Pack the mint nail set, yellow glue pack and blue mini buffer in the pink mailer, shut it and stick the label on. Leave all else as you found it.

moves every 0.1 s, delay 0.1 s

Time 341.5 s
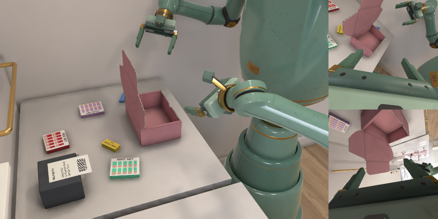C535 R489619505474552418597513478110e569610573 L526625435461547579572462558110e615608367

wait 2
R500500498 B500500498
R499500496500499500500 B500500496
R498499495500498500500 B500500494
R498499494500498500500 B500501491
R498500492500498500500 B500501489
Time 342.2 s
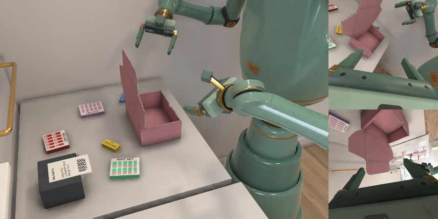C535 R489619505475552418597513478110e568611573 L526625436462547580573462557110e614608367

R498500490500498500500 B500501488
R497499490500497500500 B500500486
R497499489500497500500 B500500484
R496500488500497500500 B500501483
R496500486500496500500 B500501482
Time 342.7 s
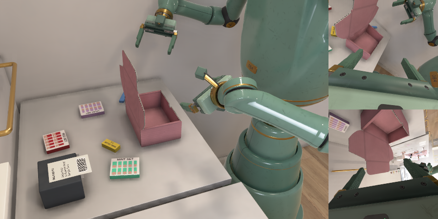C535 R489619505475552418597512478110e568611574 L524625440466547581575462553110e608608366

R496499485500496500500 B500501480
R496499485500496500500 B500501479
R496500484500496500500 B500501478
R495500483500495500500 B500501477
R495499482500495501500e485503491 B500502476
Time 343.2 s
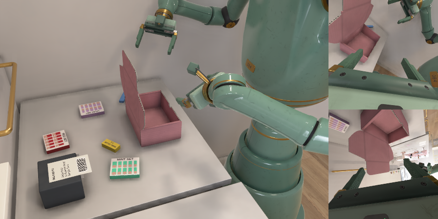C535 R489620505475552418597512478110e568611573 L522625446473547584579462547110e600608365

R495499482500496500500 B500502476
R496499482500496500500 B500501476
R495499483500495500500 B500501476
R495500483500495500500 B500501476
R495499482500495500500 B500501477
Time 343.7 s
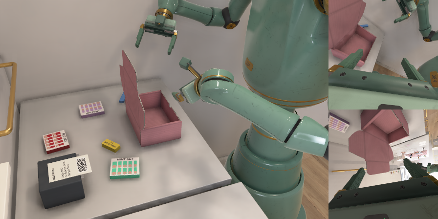C535 R489619505475552418597512478110e568612572 L519625453480547586583462540110e591608365

R496499482500496500500 B500501477
R496499483500496500500 B500501477
R496500485499496500500 B500501478
R496500486499496501500e489502490 B500501480
R496499486500496501500 B500501481
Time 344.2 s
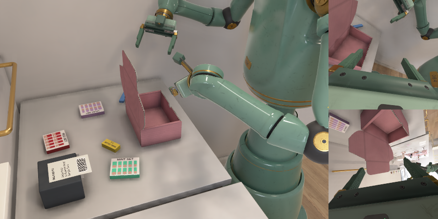C535 R489619505474551418597512477110e569612571 L518625459488547587586462533110e581608366

R497499486501496500500 B500501482
R496499488500497500500 B500501484
R497500489500497500500 B500501485
R498500491500498500500 B500501487
R498499492500498500500 B500501489
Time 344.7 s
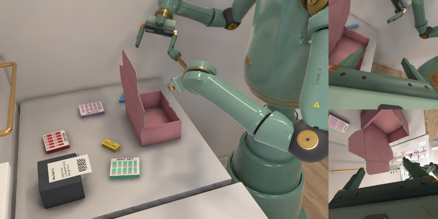C535 R489619505475552418597513478110e569612569 L517625464493547588588462527110e574608368

R498499494 B500500491
R499500495500499500500 B500500493
R499500497500499500500 B500500495
R500499497 B500500497
hold
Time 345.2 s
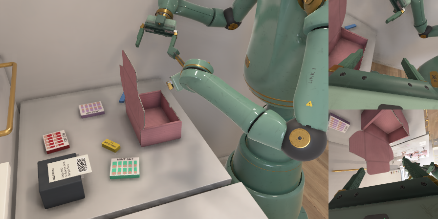C535 R489619505474552418597513477110e570612569 L517625466496547588589462525110e571608368

R500500500
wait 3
R500499499
R500498497498501499500
R500496494494503498500e504502498
R500493490490506497500e506503498
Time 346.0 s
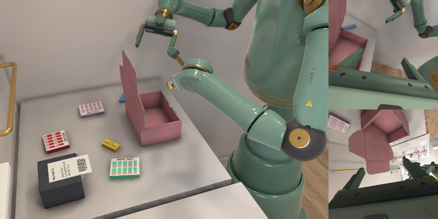C535 R489619505474551418597512477110e570612568 L517625466496547588589462525110e571608368

R499490487487508496500e508505497
R498486484483510494500e510506495
R498482483478511492500e512507494
R497479484474513489500e514508492
R496477487470515486500e517509491
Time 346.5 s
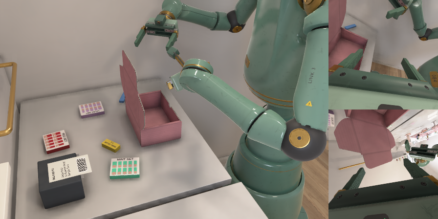C535 R488613497465530411592493461110e574614566 L517625466496547588589462525110e571608368

R495475492466516483500e519509490
R493475499462517480500e521509489
R491477506458518477500e522509488
R490481514455519474500e524508488
R490489523453519472500e525508487
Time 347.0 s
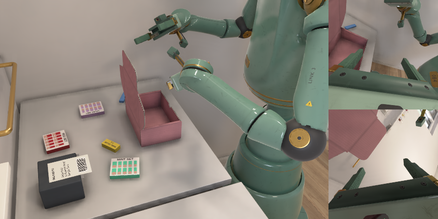C535 R484600495441490420566436460110e584619561 L517625466496547588589462525110e571608368

R491499530451519471500e526507486
R493511536450519470500e526506485
R497522538449520470500e527505484
R502534538450521470500e526504484
R508544535452521470500e526502484
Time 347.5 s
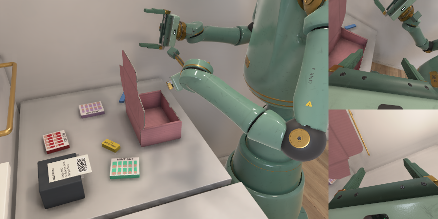C535 R480602511409479464512404526110e597622555 L517625466496547588589462525110e571608368

R515551531455521471500e525501485
R522555525458522473500e523500486
R528556519462522474500e521499488
R532553513467521476500e520498489
R535549507471519478500e518498490
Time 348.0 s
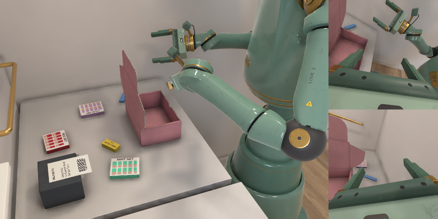C535 R488629526402519505495454589110e610622549 L517625466496547588589462525110e571608368

R535544503476517480500e516498491
R533536500480515482500e513498492
R529529499484513485500e510498493
R524522498489510488500e508498495
R518515498492507491500e505499496
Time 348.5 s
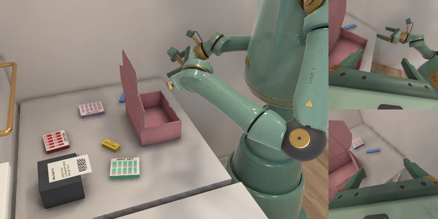C535 R506650528419556516515494599110e618621544 L517625466496547588589462525110e571608368

R511508499495504495500e503500497
Re501500499
hold
R500500500
hold
hold
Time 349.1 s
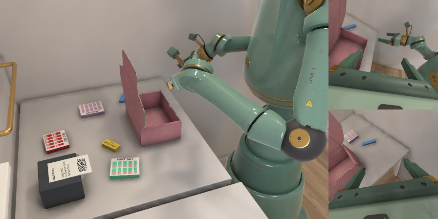C535 R511655528425564516522500598110e620620543 L517625466496547588589462525110e571608368

L500499501501500500500
L498495502503500502500
L495490504506500504500e500500501
L491485505509499506500e499500501
L487481506512498507500e499501502
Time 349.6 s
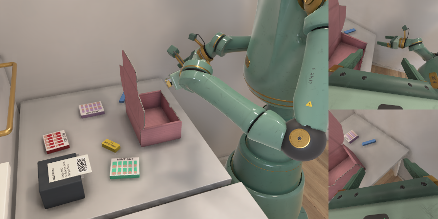C535 R511655528425564516522500598110e620620543 L515622468494541591591464522110e571609369

L483476506514496509500e500502503
L477471504516494512500e501503503
L471468500518491513500e501503504
L465466495519487513500e501503504
L459466488518482513500e502503505
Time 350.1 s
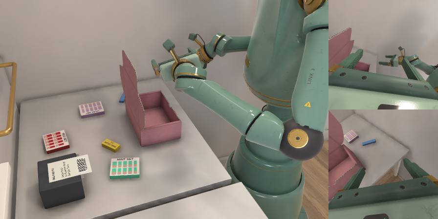C535 R511655528425564516522500598110e620620543 L503608469478511597594476524110e570610370

L454469480516477513500e503504505
L449474471514473511500e502505506
L446483462511470508500e502505506
L445494453507467504500e502505507
L447507448503466499500e503505508
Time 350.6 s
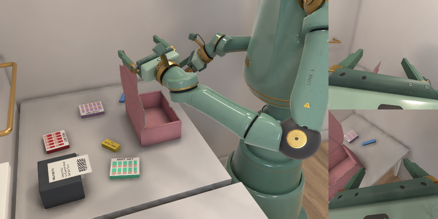C535 R511655528425564516522500598110e620620543 L476595454437482576578484561110e570611372

L452520445498466493500
L459534444494468488500e502505507
L468544446491471484500e502506508
L479553452489476479500e502505508
L490559458487482476500e502503507
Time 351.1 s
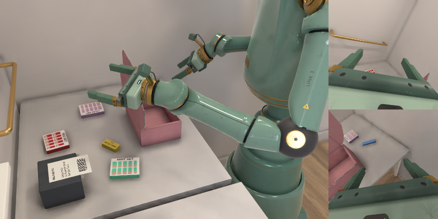C535 R511655528425564516522500598110e620620543 L454611425405502530530483594110e571613376

L500561467487487474500e501503506
L508559475488492473500e500503506
L514555483489497474500e500503505
L518549490491502475500e500503505
L520542494493504478500e500502504
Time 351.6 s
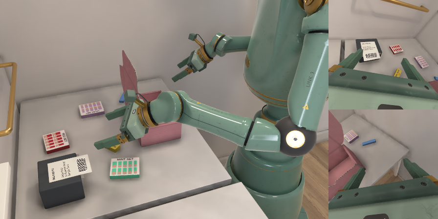C535 R511655528425564516522500598110e620620543 L457642411414550510510497599110e572615379

L521534499494506481500e500502504
L520527501495507484500e499501503
L516520502497506487500e499501502
L512514502499505491500e499501502
L508508502499503494500e499500502
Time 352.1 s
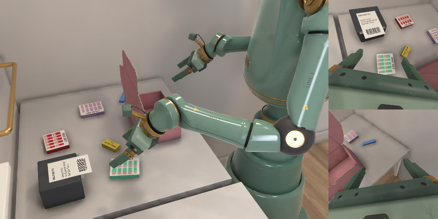C535 R511655528425564516522500598110e620620543 L467657411434574514521500598110e572616381

L504504501e499500501
L501501500500500499500e499500500
hold
hold
L500499500
R500503500 L500502501e492492482
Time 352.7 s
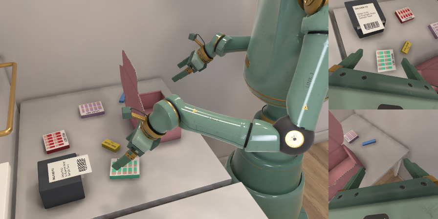C535 R511655528425564516522500598110e620620543 L469659411437577514522500597110e572616381

R500510500500500499500e499509500 L499509501e480481459
R500516500e499516500 L500517500e473478453
R500517500e500518500 L501519499e473481461
R500513500e500514500 L501513499e476482472
Re500506500 L501504500501501500500e481480482
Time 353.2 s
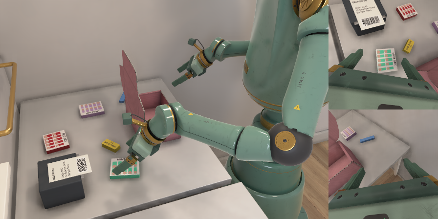C535 R511661528426565516522500598110e620626543 L469665411437577514522501598110e562609365

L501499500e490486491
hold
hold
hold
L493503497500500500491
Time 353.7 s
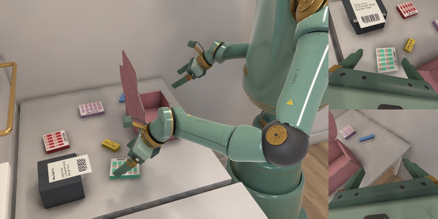C535 R511662528426565516522500598110e620627543 L469666411437576515523500597110e557603360

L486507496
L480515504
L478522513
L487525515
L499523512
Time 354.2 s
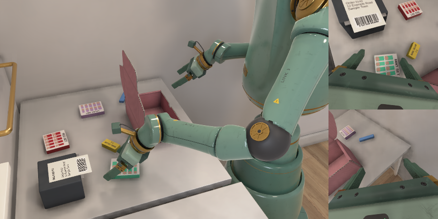C535 R511662528426565517522500598110e620627543 L460674414437577515523500597101e552606366

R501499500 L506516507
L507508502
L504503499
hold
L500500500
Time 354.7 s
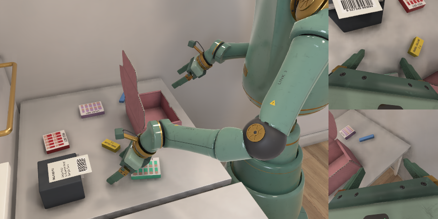C535 R511662528426565516522500598110e620627543 L462680416437576515522500597101e552610371

hold
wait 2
L505498499500498500503
L512496499500496500500
L520494498500492500500
L525493496500488500500
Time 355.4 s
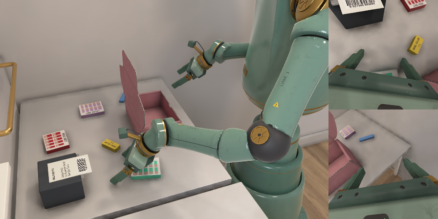C535 R511662528426565516522500598110e620627543 L465679415437576512518500598104e554611370

L527495496500485500500
L525498497500484500500
L519503501500486500500
L512506503500489500500
L505506504500493500500
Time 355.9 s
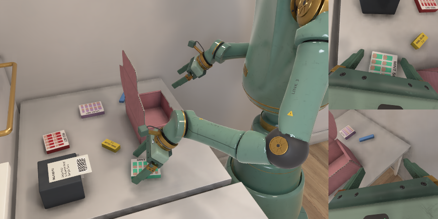C535 R511662528426565516522500598110e620627543 L478678415436577496493500600104e565616371

L500504503500496500500
L499503502
L500501501
hold
hold
L500500500500500500494
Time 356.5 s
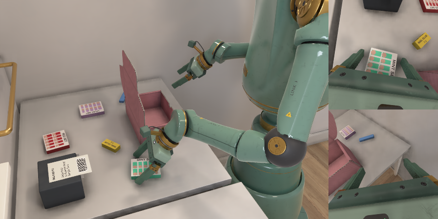C535 R511662528426565516522500598110e620627543 L478680416436577492488500599104e566619375

hold
L500499500500500500494
hold
L500499500500500500494
hold
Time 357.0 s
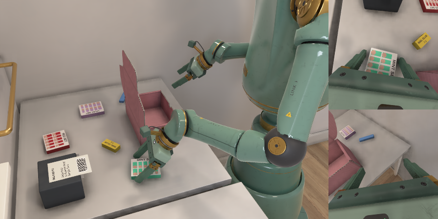C535 R511662528426565516522500598110e620627543 L478680416436577492488500599092e566619375

L501500500500500500494
hold
L500500500500500500494
hold
L500500501500500500494
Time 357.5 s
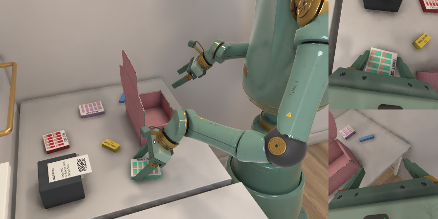C535 R511662528426565516522500598110e620627543 L478680416436577492488500599075e566619375

hold
hold
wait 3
L501498499
L503493499
L507486499
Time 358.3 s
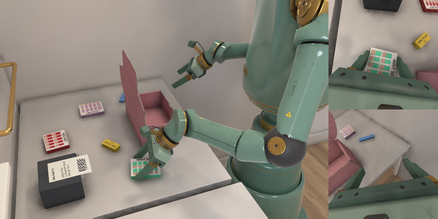C535 R511662528426565516522500598110e620627543 L478680416436577492488500599075e566619374

L516476501e513499492
L524466504
L531462509
L534463514499499500500
L530467524499497500500
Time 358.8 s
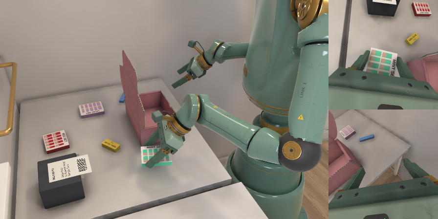C535 R511662528426565516522500598110e620627543 L488666418436577493488499599074e573618370

L523472534500496500500
L511480543500495500500
L499488549500494500500
L490495553500493500500
L485500553500494500500
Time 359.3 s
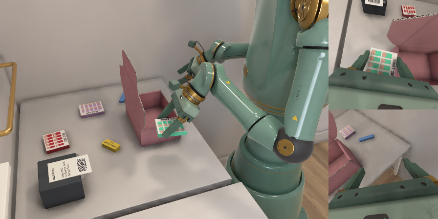C535 R511662528426565517522500598110e620627543 L497653437437577488481500598074e575628388

L482503552500494500500
L479504550500494501500
L476505547501495501500
L474505540501496500500
L477505525501496500500
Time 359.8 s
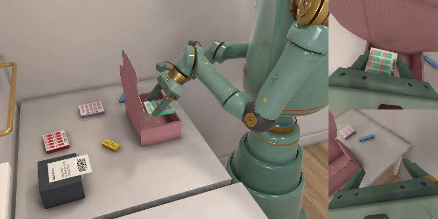C535 R511662528426565517522500598110e620627543 L486655464439576480469501595074e563628419

L482504512
L490502504501499500500
hold
hold
hold
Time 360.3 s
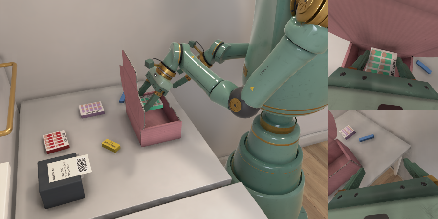C535 R511662528426565516522500598110e620627543 L478657471440577478465500594074e556625428

L500500499
L500502499
L499509499
L498517499
L496527499
L496533499
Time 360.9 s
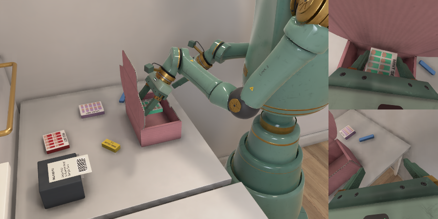C535 R511662528426565516522500598110e620627543 L478662471440577477465500594074e555625427

L498532499500501500500
L499527499
L500521499
L501515500
L501509501
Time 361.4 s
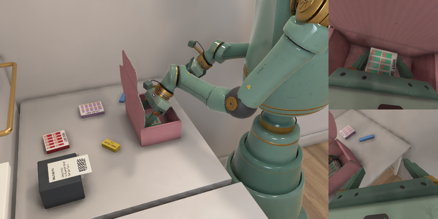C535 R511662528426565516522500598110e620627543 L477677470440577477465500594074e553624426

L500505501
L500502500
hold
hold
L500500500500500500516
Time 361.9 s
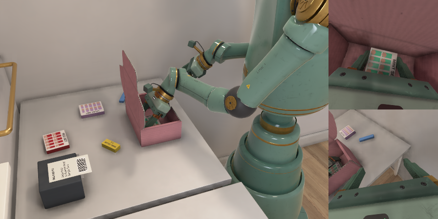C535 R511662528426565516522500598110e620627543 L477679470440577478465500594074e553623426

hold
hold
hold
L501496500
L503489501
L505479501
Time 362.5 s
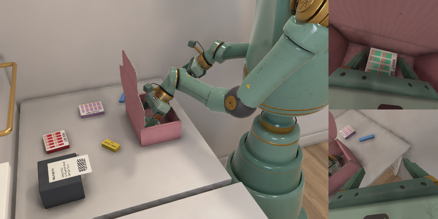C535 R511662528426565516522500598110e620627543 L477679470440577478465500594090e553623426

L508466501500501501500
L512458497500505502500
L516456490500508502500
L520463479499510502500
L524473469499512503500
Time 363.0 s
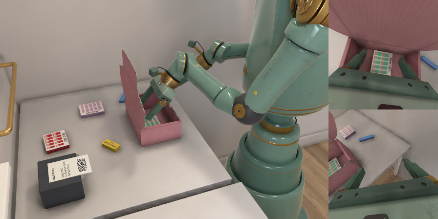C535 R511662528426565516522500598110e620627543 L482661469437576483472499596090e559627421

L524484460500513504500
L522492455500514504500
L518498452499514503500
L513502451499513503500
L506505450500513503500
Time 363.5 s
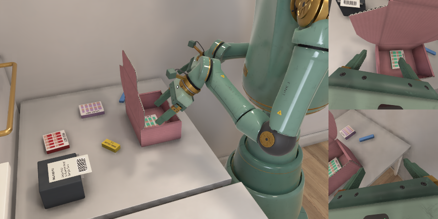C535 R511662528425565516522500598110e620627543 L494652448430572499497498600090e569626388

L500508449500514503500
L495510449500514503500
L491512450500514503500
L488512451500514503500
L488512453500513503500
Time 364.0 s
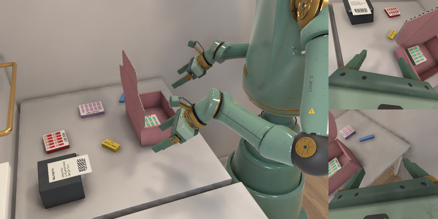C535 R511662528425565516522500598110e620627543 L494657421428567517522499598090e572603354

L490510460500511503500
L493508470500509502500
L496505482500505501500
L498501493
hold
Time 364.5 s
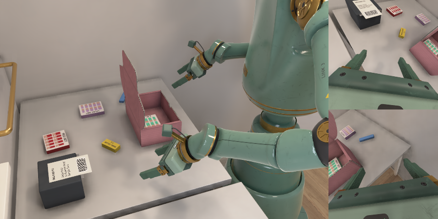C535 R511662528426565516522500598110e620627543 L489662402429564530539500592090e573589344

L500499501500500500500
hold
L500500500
hold
R497499501
R492497502
R483497504
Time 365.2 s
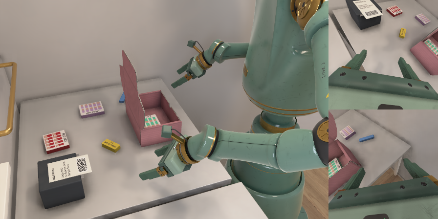C535 R510662528425565516522500598110e619628543 L489662402429564530539500592090e573589344

R471499507
R461502508500499499500
R456504508500497497500e454506508
R454504507499495495500e449503512
R453503505499493493500e446500511
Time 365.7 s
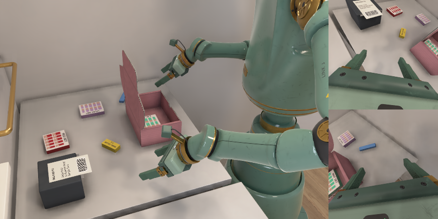C535 R491663531427567515519499598110e603631544 L489662402429564530539500592090e573589344

R453500500499492491500e444496507
R454497495498491491500
R456497490498491491500
R461499485499491491500
R470501482499492493500
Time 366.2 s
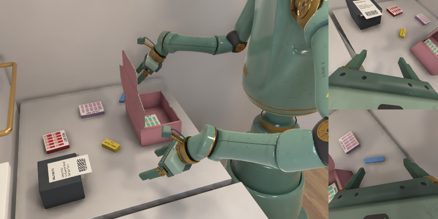C535 R466663529437578503504499600110e573628547 L489662402429564530539500592090e573589344

R481503484499495495500
R490503489499497497500
R497501495
R500500499
R501500500500500500500
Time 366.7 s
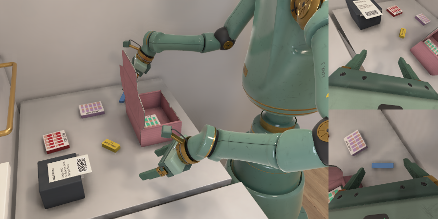C535 R458664523443582498496500600110e560624543 L489662402429564530539500592090e573589344

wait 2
R499505499
R497512498500501500500
R495520497
R494526496500501500500
R495525496
